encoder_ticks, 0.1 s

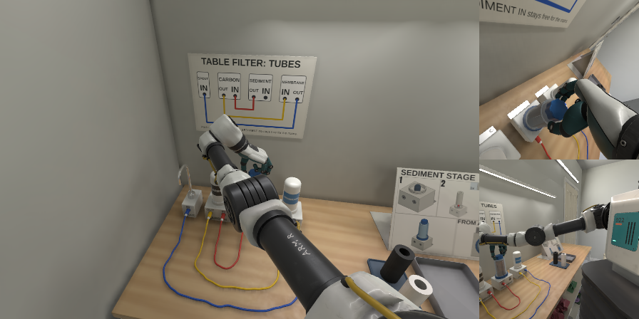R joints 69 14 23 -32 -99 99, 575 -488 228, 0 0 -100, -43 -90 0, 51, tips 15 14 125, 24 80 126, 6 80 125, -10 41 66, -21 39 60. Torso joints 422. Base. Head -36 33. Camera 68 -57 725, 68 -49 -55, -58 -81 0
2834,2211,2308,1688,922,3172,51,15,14,125,24,80,126,6,80,125,-10,41,66,-21,39,60,422,0,0,2048,1643,2423

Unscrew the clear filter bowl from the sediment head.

2833,2211,2308,1688,922,3171,34,15,22,125,24,73,126,6,73,125,-10,41,66,-21,39,60,422,0,0,2048,1643,2423
